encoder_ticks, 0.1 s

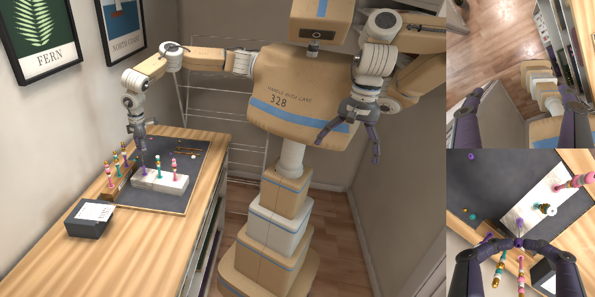R joints 102 48 -120 65 -74 16 40, 437 -485 165, 0 0 -100, 40 92 0, 11, tips 0 -18 130, 0 10 131. L joints 145 29 -112 107 -84 47 -109, 334 237 418, 0 0 -100, 0 -100 0, 126, tips 0 75 146, 0 -74 147. Torso joints 630. Base. Camera 1030 307 806, -70 -46 -54, -57 82 4
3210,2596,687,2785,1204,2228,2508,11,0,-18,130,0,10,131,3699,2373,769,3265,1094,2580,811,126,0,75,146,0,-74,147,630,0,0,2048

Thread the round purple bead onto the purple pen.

3201,2597,689,2786,1212,2224,2510,0,0,-15,129,0,6,128,3699,2373,769,3265,1094,2580,811,126,0,75,146,0,-74,147,630,0,0,2048
